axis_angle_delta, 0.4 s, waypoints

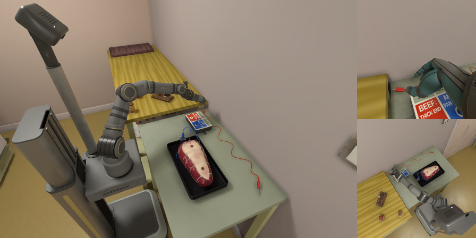R 646 232 119, 40 45 -80, 75 -67 0, 17, tips 13 19 104, 13 60 105, 5 37 63. Base. Camera 155 -644 772, 28 73 -63, 93 -37 -2

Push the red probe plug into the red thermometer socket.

position: 4.4 1.2 -7.5; rotation: -0.50 0.31 0.81 25.3; gripper: 1.7; thumb: 0.0 0.0 0.0; index: 0.0 0.0 0.0; middle: 0.0 0.0 0.0
base: 0.0 0.0 0.0
